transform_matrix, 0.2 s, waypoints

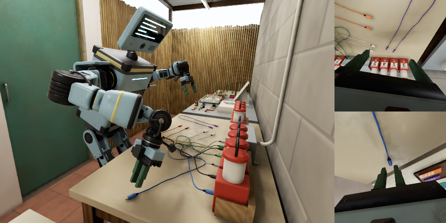R 458 -515 56, -20 -38 -90, 89 -46 0, 21. L 394 330 236, 41 -10 -91, 25 97 1, 110. Base. Camera 728 -930 413, -37 90 -25, 92 39 3
right matrix: 0.415 0.888 -0.198 0.458 0.804 -0.460 -0.377 -0.515 -0.425 -0.003 -0.905 0.056; gripper: 0.021
left matrix: -0.878 0.249 0.408 0.394 0.229 0.968 -0.100 0.330 -0.420 0.005 -0.908 0.236; gripper: 0.110
base: 0.000 0.000 0.000

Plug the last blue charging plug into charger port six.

right matrix: 0.414 0.889 -0.198 0.457 0.805 -0.459 -0.377 -0.516 -0.426 -0.003 -0.905 0.048
left matrix: -0.878 0.250 0.408 0.394 0.229 0.968 -0.100 0.330 -0.420 0.005 -0.908 0.236
